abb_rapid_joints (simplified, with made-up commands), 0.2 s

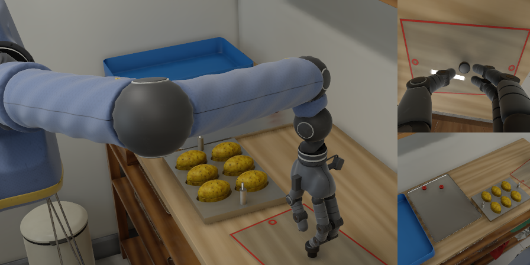R joints 131 68 -138 110 -76 9 -154, 642 -560 73, 1 -1 -100, 19 -98 1, 35, tips 0 -29 177, 15 28 178, -15 28 178. Torso joints 611. Base. Camera 68 -1606 958, 27 84 -47, 94 -33 -6
MoveAbsJ [130.7,68.0,-138.0,110.2,-76.3,9.2,-153.9], v10, fine, tool0;
g_MoveTo 34.9;
Set_thumb [0.0,-29.4,176.8];
Set_index [15.2,28.1,177.7];
Set_middle [-15.2,27.8,178.3];
Set_torso [611.1];
Set_base [0.0,0.0,0.0];

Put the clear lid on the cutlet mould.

MoveAbsJ [130.2,67.8,-138.0,109.9,-75.8,9.0,-154.0], v30, fine, tool0;
g_MoveTo 34.8;
Set_thumb [0.0,-29.2,176.1];
Set_index [15.2,28.3,177.6];
Set_middle [-15.2,27.7,177.5];
Set_base [0.2,-0.1,0.0];
